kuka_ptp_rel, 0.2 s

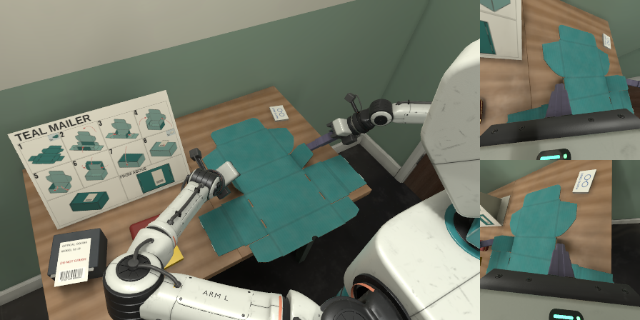R joints 78 51 -96 98 80 -39 54, 570 -148 63, 41 46 -79, 2 -87 -49, 0. L joints 90 54 -112 101 83 -31 58, 562 177 64, 43 -44 -79, 2 -87 49, 0. Torso joints 361. Base. Camera 44 428 890, 54 -31 -78, -45 -89 4

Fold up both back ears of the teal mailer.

R: PTP_REL {A1 1.45, A2 -4.70, A3 -0.46, A4 1.03, A5 -7.11, A6 -4.10, A7 8.61}
L: PTP_REL {A1 0.92, A2 -4.73, A3 0.32, A4 0.93, A5 -7.19, A6 -3.82, A7 9.66}
L: GRIP(0.1)
